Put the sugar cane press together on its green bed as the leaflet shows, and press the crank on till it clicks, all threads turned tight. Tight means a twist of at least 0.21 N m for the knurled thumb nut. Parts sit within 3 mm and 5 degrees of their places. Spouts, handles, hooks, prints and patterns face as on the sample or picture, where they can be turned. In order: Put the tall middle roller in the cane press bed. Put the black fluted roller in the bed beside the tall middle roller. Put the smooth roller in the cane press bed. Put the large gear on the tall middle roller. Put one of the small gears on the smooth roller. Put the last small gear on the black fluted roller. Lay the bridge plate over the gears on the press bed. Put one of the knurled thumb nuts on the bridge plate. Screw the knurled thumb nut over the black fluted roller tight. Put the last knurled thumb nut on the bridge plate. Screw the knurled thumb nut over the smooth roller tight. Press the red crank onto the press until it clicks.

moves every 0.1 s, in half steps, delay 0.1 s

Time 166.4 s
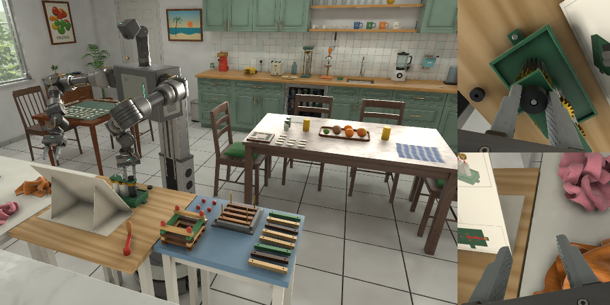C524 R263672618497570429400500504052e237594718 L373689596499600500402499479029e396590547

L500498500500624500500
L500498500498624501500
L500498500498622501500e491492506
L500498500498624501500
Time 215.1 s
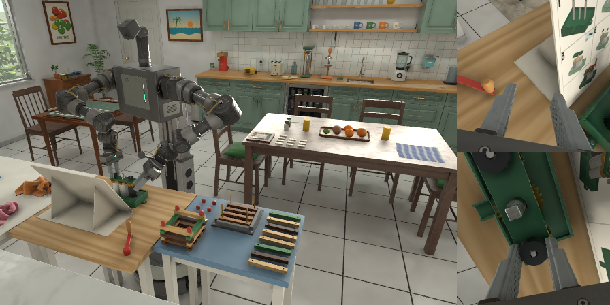C524 R350689604500600500436500423029e299596624 L395672545432570479470500596041e496590562

R500500500500624500500e500502500
R500500500500624500500e502496499
R500500500500622500500e502500499
R500500500500624500500e502502499
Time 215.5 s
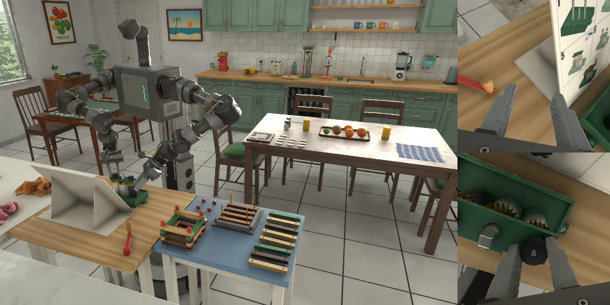C524 R350689604500600500400500495029e299596624 L395672545432570479470500596041e496590562

R500500500500624500500e500500500
R500500500500622500500
R500500500500624500500e502500499
R500500500500624500500e502500499
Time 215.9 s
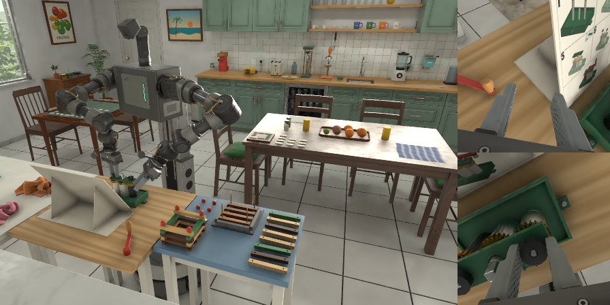C524 R350689604500600500429500571029e299597625 L395672545432570479470500596041e496590562

R500500500501620502500e507488495
R500498500500600500500
R500498500500572500500e500502500
R500498500500542500500
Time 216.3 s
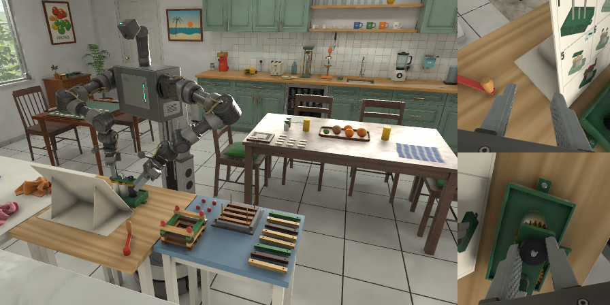C524 R350689604500600500495500600029e299596625 L395672545432570479470500596041e496590562

hold
hold
hold
hold
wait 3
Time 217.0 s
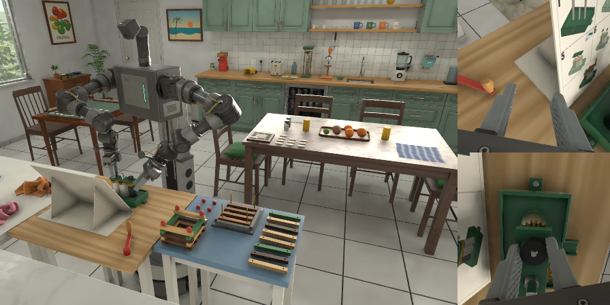C524 R350689604500600500507500600029e299596625 L395672545432570479470500596041e496590562

hold
R501498502500522500500
R501498502500546500500e505490496
R500498500500580500500e503488497
R500498500500600500500
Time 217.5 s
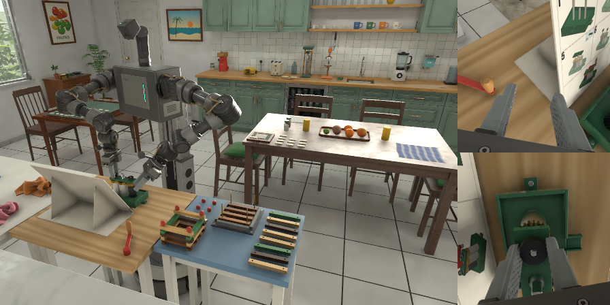C524 R350689604500600500533500594029e299595624 L395672545432570479470500596041e496590562

R500498500500596500500e500498500
R499498503500574500500
R499498503500542500500e500492500
hold
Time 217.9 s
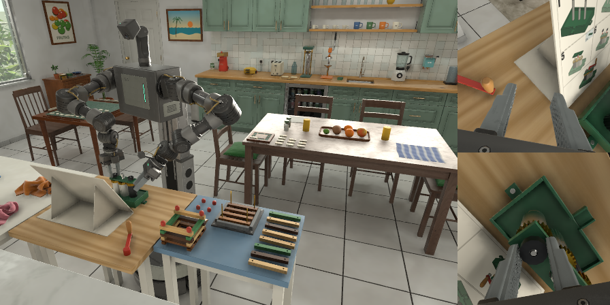C524 R350689604500600500575500567030e299595624 L395672545432570479470500596041e496590562

hold
hold
hold
R501498502500524500500
R501498502500546500500
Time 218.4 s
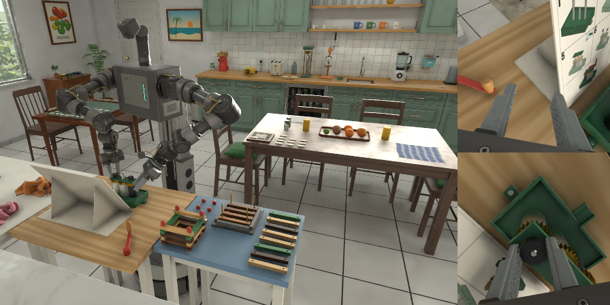C524 R350689604500600500576500565029e299595624 L395672545432570479470500596041e496590561

R501498502500560500500
R501498502500556500500e498502501
R501498502500540500500
hold
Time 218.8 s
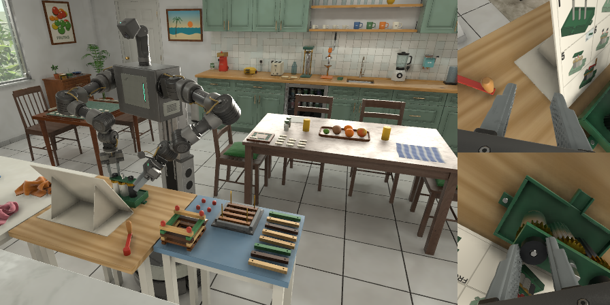C524 R350689604500600500594500535029e299597625 L395672545432570479470500596041e496590562

hold
hold
R500500500500502500512
hold
hold
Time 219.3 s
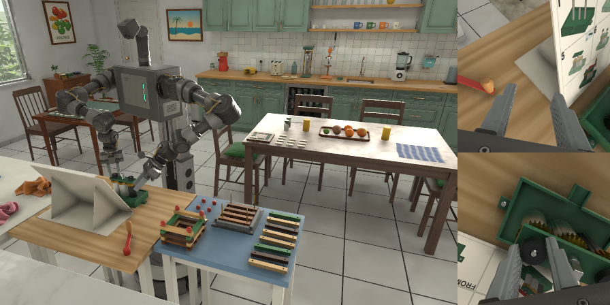C524 R350689604500600500595500531029e299597625 L395672545432570479470500596041e496590562

hold
R500500500
hold
R501492502 L500504494501494497510
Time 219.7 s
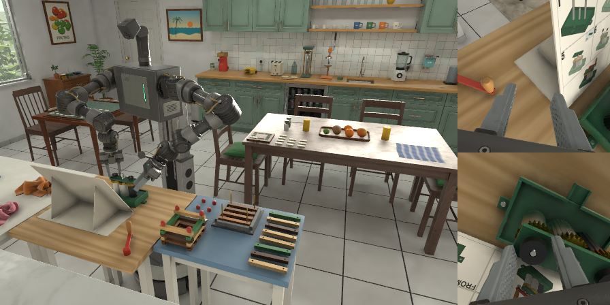C524 R350689604500600500595500530041e299597625 L395672545432570479470500596041e496590562

R499478503 L500510483503486492500
R478466511e477456502 L500518468506476487500
R444466526e448440514 L502526456507468484500
R413470541e421444529 L502530450508464482500
